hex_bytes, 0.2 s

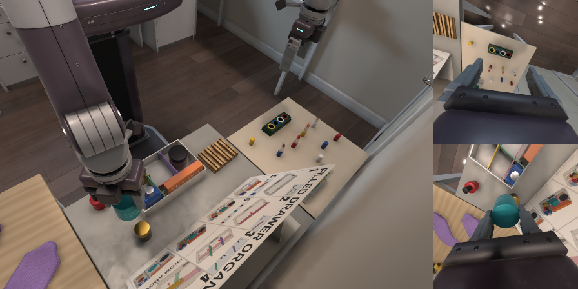R -132 490 217, 0 100 -1, 100 0 -3, 53. L 278 398 645, 1 100 0, 65 -1 76, 94. Base. Camera 645, 9 79 61, 99 -12 0

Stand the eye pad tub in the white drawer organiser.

A9188E80381580D8778B5800804801800800800000800800800
